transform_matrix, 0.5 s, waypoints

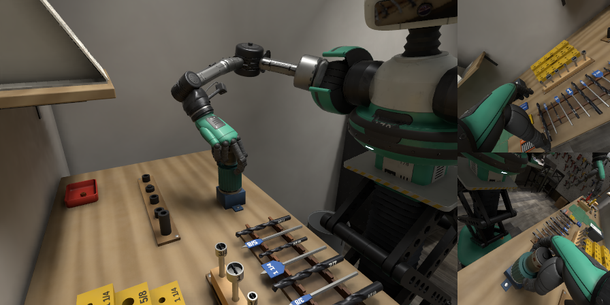R 441 -187 972, -12 -5 -99, -33 94 -1, 53, tips 14 13 124, 24 81 126, 6 80 125, -10 41 57, -22 41 52. L 392 324 1103, 0 0 -100, -100 0 0, 96, tips 15 12 123, 21 -106 124, 4 -106 125, -13 -107 122, -28 -104 102. Base. Camera 711 364 1247, -41 -84 -37, -89 45 -2
right matrix: -0.937 -0.329 -0.115 0.441 -0.325 0.944 -0.048 -0.187 0.125 -0.008 -0.992 0.972; gripper: 0.053; thumb: 0.014 0.013 0.124; index: 0.024 0.081 0.126; middle: 0.006 0.080 0.125; ring: -0.010 0.041 0.057; little: -0.022 0.041 0.052
left matrix: 0.000 -1.000 0.000 0.392 -1.000 0.000 -0.001 0.324 0.001 0.000 -1.000 1.103; gripper: 0.096; thumb: 0.015 0.012 0.123; index: 0.021 -0.106 0.124; middle: 0.004 -0.106 0.125; ring: -0.013 -0.107 0.122; little: -0.028 -0.104 0.102
base: 0.000 0.000 0.000

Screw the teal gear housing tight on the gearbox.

right matrix: -0.743 0.663 -0.093 0.439 0.658 0.749 0.082 -0.187 0.124 -0.001 -0.992 0.971; gripper: 0.038; thumb: 0.019 0.043 0.118; index: 0.023 0.065 0.124; middle: 0.006 0.065 0.121; ring: -0.011 0.043 0.056; little: -0.022 0.041 0.051
left matrix: 0.000 -1.000 0.000 0.392 -1.000 0.000 0.000 0.325 0.000 0.000 -1.000 1.103
